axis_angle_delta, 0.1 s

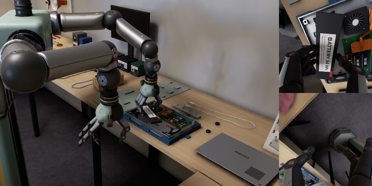R 354 -382 959, 0 -1 -100, -100 0 0, 59, tips 0 -39 145, 23 102 129, 0 38 146, -23 103 129. L 571 0 856, -5 -1 -100, 98 19 -5, 51, tips 0 36 145, 23 -33 147, 0 -33 147, -23 -33 147. Base. Camera 294 -1225 1532, 17 89 -42, 98 -17 2

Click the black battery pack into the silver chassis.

right position: 0.0 0.0 0.1; gripper: 6.1; thumb: 0.0 0.0 0.0; index: 0.0 0.0 0.0; middle: 0.0 0.0 0.0; ring: 0.0 0.0 0.0
left position: 1.6 -1.8 -0.6; rotation: 0.03 -0.08 1.00 13.5; gripper: 3.6; thumb: 0.0 -1.3 -0.2; index: 0.0 0.7 -0.1; middle: 0.0 0.7 -0.1; ring: 0.0 0.7 -0.1
base: 0.0 0.0 0.0
